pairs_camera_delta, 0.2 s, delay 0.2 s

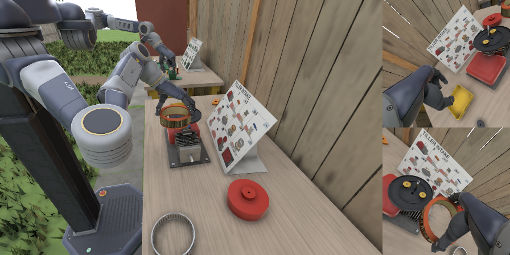R -61 -59 656, -1 83 56, 98 -11 18, 96, tips 15 -20 119, 22 113 121, 4 112 123, -12 108 121, -28 103 103. L -131 -323 979, -2 83 56, -97 -14 18, 21, tips 15 -22 124, 15 -72 125, 7 -44 74, -10 -40 66, -22 -39 60. Base. Camera 606, 1 -83 -56

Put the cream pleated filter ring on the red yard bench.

R: position x=-18 y=+100 z=-7 rotation rx=-0.2 ry=-0.1 rz=+0.1 thumb thumb_x=-3 thumb_y=+18 thumb_z=+4 index index_x=-1 index_y=-22 index_z=+6 middle middle_x=+1 middle_y=-13 middle_z=+2 ring ring_x=+1 ring_y=-4 ring_z=+1 | L: position x=+0 y=+0 z=+0 grip=-1 thumb thumb_x=+0 thumb_y=+0 thumb_z=+0 index index_x=+0 index_y=+0 index_z=+0 middle middle_x=+0 middle_y=+0 middle_z=+0 ring ring_x=+0 ring_y=+0 ring_z=+0 little little_x=+0 little_y=+0 little_z=+0 | base forward=+0 left=+0 turn_left=+0.0
